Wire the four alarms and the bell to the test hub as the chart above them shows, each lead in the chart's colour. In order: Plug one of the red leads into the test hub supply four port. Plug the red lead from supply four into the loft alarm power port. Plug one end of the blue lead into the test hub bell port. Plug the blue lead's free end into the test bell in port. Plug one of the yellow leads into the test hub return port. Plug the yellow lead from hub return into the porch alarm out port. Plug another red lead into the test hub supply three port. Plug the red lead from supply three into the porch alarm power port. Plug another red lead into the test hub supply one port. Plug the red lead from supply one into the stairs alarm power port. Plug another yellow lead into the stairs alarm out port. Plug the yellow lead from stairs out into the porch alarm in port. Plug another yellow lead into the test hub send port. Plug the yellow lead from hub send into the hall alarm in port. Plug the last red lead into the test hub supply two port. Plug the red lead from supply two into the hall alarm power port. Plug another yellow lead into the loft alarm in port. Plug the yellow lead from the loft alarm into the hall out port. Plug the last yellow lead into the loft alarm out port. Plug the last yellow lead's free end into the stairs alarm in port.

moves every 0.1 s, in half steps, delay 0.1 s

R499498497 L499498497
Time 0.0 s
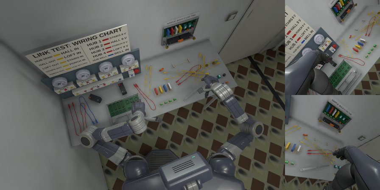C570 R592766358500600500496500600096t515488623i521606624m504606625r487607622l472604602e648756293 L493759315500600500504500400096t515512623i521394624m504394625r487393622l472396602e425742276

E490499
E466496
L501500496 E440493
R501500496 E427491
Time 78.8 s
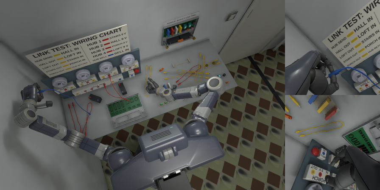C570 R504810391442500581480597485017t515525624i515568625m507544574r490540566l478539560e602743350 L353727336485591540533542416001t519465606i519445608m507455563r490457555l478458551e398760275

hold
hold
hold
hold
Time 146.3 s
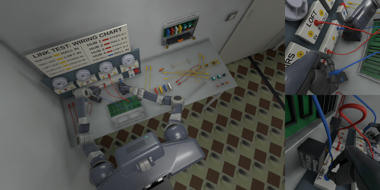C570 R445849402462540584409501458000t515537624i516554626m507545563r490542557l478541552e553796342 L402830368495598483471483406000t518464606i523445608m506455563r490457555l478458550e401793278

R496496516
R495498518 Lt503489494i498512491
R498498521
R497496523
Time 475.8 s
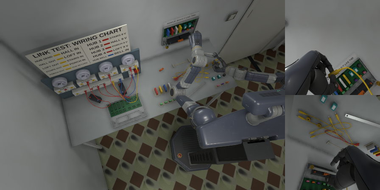C570 R632800432463500593476597490016t515525624i515568625m507543575r490540566l479539560e729765373 L579745440498573568501568427000t518465606i519444608m507455562r490457556l478458551e554795363

L489452495510500499500
L487454494510500499500
L487454494510500499500
L485454494510500499500
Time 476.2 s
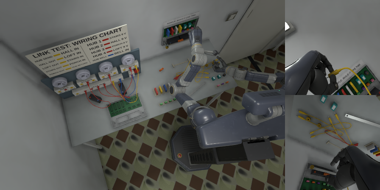C570 R632800432463500593476597490016t515525624i515568625m507543575r490540566l479539560e729765373 L576736439498569573501573431000t518464606i519444608m507455562r490457556l478458551e553791365

L485454494510500501500
L487456494508500501500e487476506
L486456496510500499500e487476504
L486456496510500499500
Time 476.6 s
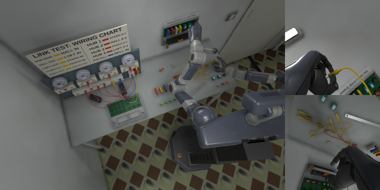C570 R632800432463500593476597490016t515525624i515568625m507543575r490540566l479539560e729765373 L573726439498564577501577436000t518464606i519444608m507455562r490457556l478458551e551786366

L487458494508500499500
L487460494508500501500
L491470495508500501500
L495480495
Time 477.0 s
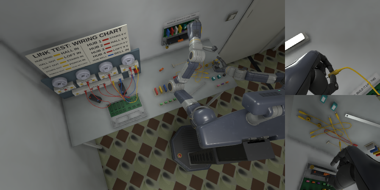C570 R632800432463500593476597490016t515525624i515568625m507543575r490540566l479539560e729765373 L570716439498558581501581442000t518465606i519444608m507455562r490457556l478458551e549781368

L496490498
hold
hold
hold
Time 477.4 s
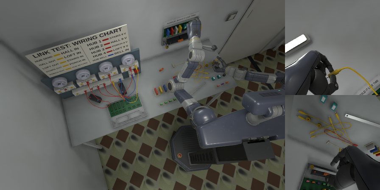C570 R632800432463500593476597490016t515525624i515568625m507543575r490540566l479539560e729765373 L570715439498558582501582442000t518465606i519444608m507455562r490457556l478458551e549780368

hold
hold
hold
hold
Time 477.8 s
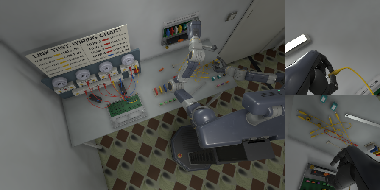C570 R632800432463500593476597490016t515525624i515568625m507543575r490540566l479539560e729765373 L570715439498558582501582442000t518465606i519444608m507455562r490457556l478458551e549780368

hold
hold
hold
hold
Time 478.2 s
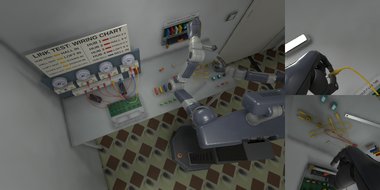C570 R632800432463500593476597490016t515525624i515568625m507543575r490540566l479539560e729765373 L570715439498558582501582442000t518465606i519444608m507455562r490457556l478458551e549780368

hold
hold
hold
hold
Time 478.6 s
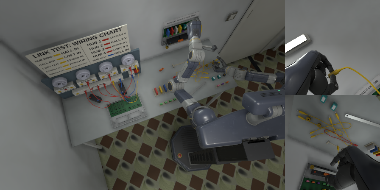C570 R632800432463500593476597490016t515525624i515568625m507543575r490540566l479539560e729765373 L570715439498558582501582442000t518465606i519444608m507455562r490457556l478458551e549780368

hold
Lt502489495i503513490
hold
hold
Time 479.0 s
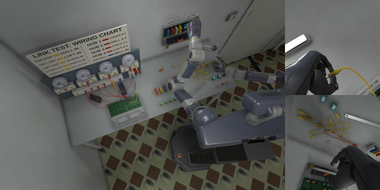C570 R632800432463500593476597490016t515525624i515568625m507543575r490540566l479539560e729765373 L570715439498558582501582442000t518465606i519444608m507455562r490457556l478458551e549780368

hold
hold
hold
hold
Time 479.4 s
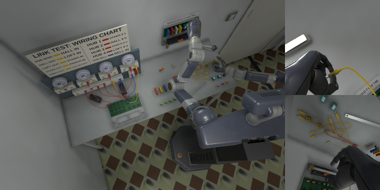C570 R632800432463500593476597490016t515525624i515568625m507543575r490540566l479539560e729765373 L570715439498558582501582442000t518465606i519444608m507455562r490457556l478458551e549780368

hold
hold
hold
hold
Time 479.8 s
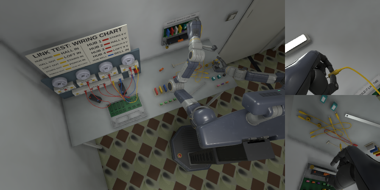C570 R632800432463500593476597490016t515525624i515568625m507543575r490540566l479539560e729765373 L570715439498558582501582442000t518465606i519444608m507455562r490457556l478458551e549780368

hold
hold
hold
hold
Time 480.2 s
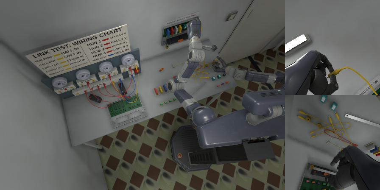C570 R632800432463500593476597490016t515525624i515568625m507543575r490540566l479539560e729765373 L570715439498558582501582442000t518465606i519444608m507455562r490457556l478458551e549780368

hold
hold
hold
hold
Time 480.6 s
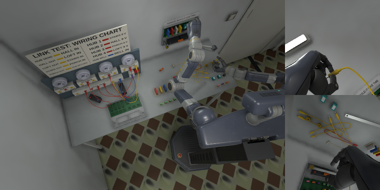C570 R632800432463500593476597490016t515525624i515568625m507543575r490540566l479539560e729765373 L570715439498558582501582442000t518465606i519444608m507455562r490457556l478458551e549780368

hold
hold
L495500495
L486500496
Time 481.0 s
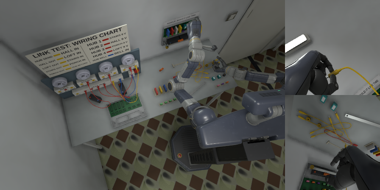C570 R632800432463500593476597490016t515525624i515568625m507543575r490540566l479539560e729765373 L569715439498558582501582442000t518465606i519444608m507455562r490457556l478458551e549780368

L472500497
L462500495498500500500
L456502495
L454502494498500500500
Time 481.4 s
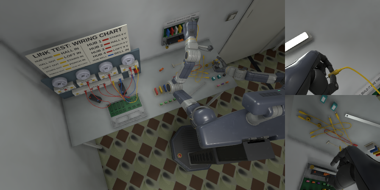C570 R632800432463500593476597490016t515525624i515568625m507543575r490540566l479539560e729765373 L562716439498558581501581442000t518465606i519444608m507455562r490457556l478458551e545781366

L456502497498500500500
L456500497498500500500
L456502497498500500500
L456502495498500500500
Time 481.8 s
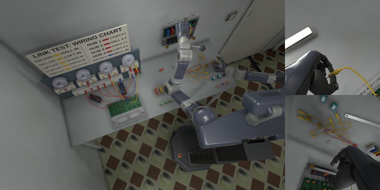C570 R632800432463500593476597490016t515525624i515568625m507543575r490540566l479539560e729765373 L552716438499560580501580440000t518465606i519444608m507455562r490457556l478458551e541781364

L456504495496500500500
L458504495
L458506495498500500500
L460508495496500500500
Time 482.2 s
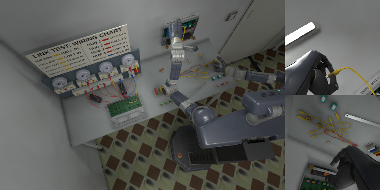C570 R632800432463500593476597490016t515525624i515568625m507543575r490540566l479539560e729765373 L542718438499562579501579438000t518465606i519444608m507455562r490457556l478458551e538781361

L462510495496500500500
L464512496496500500500
L464514496
L465512494496500500500
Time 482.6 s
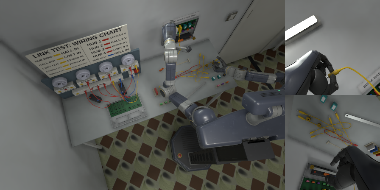C570 R632800432463500593476597490016t515525624i515568625m507543575r490540566l479539560e729765373 L534721437499564577501577436000t518465606i519444608m507455562r490457556l478458551e535782359

L465512494496500501500
L467512494496500501500
L472516497496500500500
L482518496496500500500
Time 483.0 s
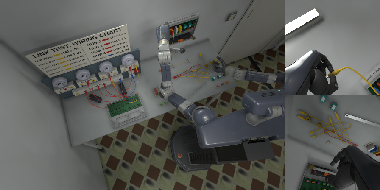C570 R632800432463500593476597490016t515525624i515568625m507543575r490540566l479539560e729765373 L527724437499566575501575434000t518465606i519444608m507455562r490457556l478458551e533782357

L492522497496498500500
L498524498
L500524498496500500500
L502522498
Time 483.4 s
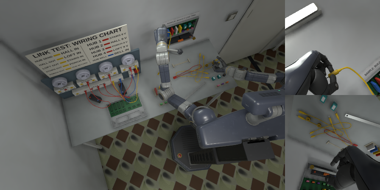C570 R632800432463500593476597490016t515525624i515568625m507543575r490540566l479539560e729765373 L525730437499569573502573431000t518465606i519444608m507455562r490457556l478458551e533785356

L502524496496500501500
L502522496
L500516498498500500500
L502510498
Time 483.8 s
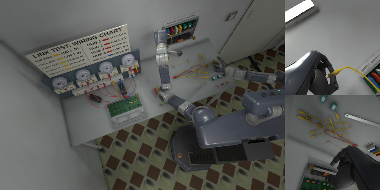C570 R632800432463500593476597490016t515525624i515568625m507543575r490540566l479539560e729765373 L525735437498570571501571430000t518465606i519444608m507455562r490457556l478458551e534788355

hold
hold
hold
hold
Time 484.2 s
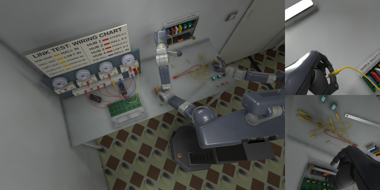C570 R632800432463500593476597490016t515525624i515568625m507543575r490540566l479539560e729765373 L525735437499570571501571430000t518465606i519444608m507455562r490457556l478458551e534789354

hold
hold
L502498496t502490496
hold
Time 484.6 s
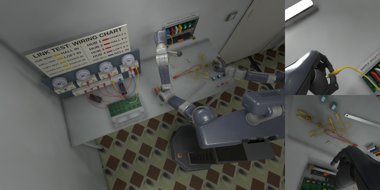C570 R632800432463500593476597490016t515525624i515568625m507543575r490540566l479539560e729765373 L525735437499570571501571430000t518465606i519445608m507455562r490457556l478458551e534789354

hold
hold
hold
hold
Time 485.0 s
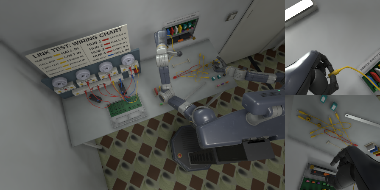C570 R632800432463500593476597490016t515525624i515568625m507543575r490540566l479539560e729765373 L525735437499570571501571430000t518465606i519445608m507455562r490457556l478458551e534789354

hold
Re498508500
Re499526496
Re499540492
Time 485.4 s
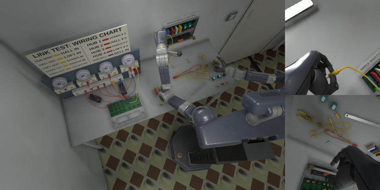C570 R632800432463500593476597490016t515525624i515568625m507543575r490540566l479539560e729768373 L525735437499570571501571430000t518465606i519445608m507455562r490457556l478458551e534789354

R500496498500498500500e499540490
R502486500500494500500e501524490 L508502497
R504470502500488500500e513490492 L517510496
R505446509500476500500 L531520498e509520493
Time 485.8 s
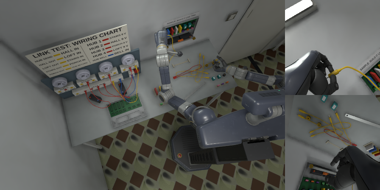C570 R632797432458501591477597489016t515525624i515568625m507543575r490540566l479539560e731772370 L526737437499570571502571430000t518465606i519445608m507455562r490457556l478458551e535790354

R506422513500466500500 L543528497
R508410515500462500500e529424481 L551532496496500500500
R504408513502462500500e516464486 L561534497492500499500
R488424497502468502500e502484498 L575536497486500500500
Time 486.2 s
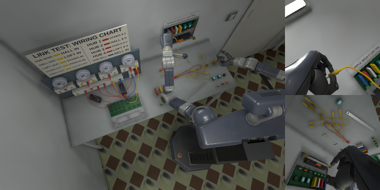C570 R633781435438501579480597483016t515525624i515568625m507543575r490540566l479539560e736758368 L535743436499572570502570428000t518465606i519445608m507455562r490457556l478458551e538795353

R471448476502474502500e493490509 L587538499478500499500
R453476454 L595538500474500499500
R443498437500494500500 L599540500470502500500
R442502432500498500500 L597538500469504502500
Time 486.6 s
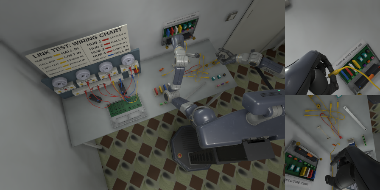C570 R623773426427500568482597481016t515525624i515568625m507543575r490540566l479539560e734753370 L558753436499584554502554416000t518465606i519445608m507455562r490457556l478458551e545795358

R449502441 L592540503469510502500
R463502457 L585544511467524506500
R477500473e482492514 L577548516465536510500
R488500486e491490507 L570550521465546510500
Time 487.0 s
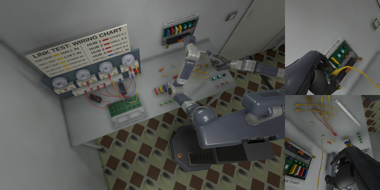C570 R614773417427500568482597481016t515525624i515568625m507543575r490540566l479539560e729751374 L577764438501595531484531406000t518465606i519445608m507455562r490457556l478458551e551790365

Re494496503 L566552522465552510500
L566552522462552511500
L566552522464552512500
L564550522467552510500
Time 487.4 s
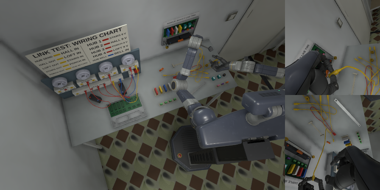C570 R614773416427500568482597481016t515525624i515568625m507543575r490540566l479539560e729750374 L592776443499600502447501415000t518465606i519445608m507455562r490457556l478458551e558781371

L560548520469548508500
R500498496 L545536514477534507500
L527522507485522504500
L512508501494510501500
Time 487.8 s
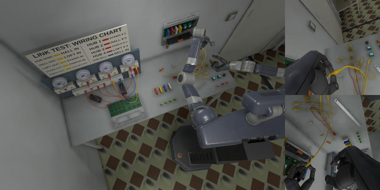C570 R614773416427500568482597481016t515525624i515568625m507543575r490540566l479539560e729750374 L602785446492598484426483435000t518465606i519445608m507455562r490457556l478458551e567770376

hold
hold
hold
L498500498
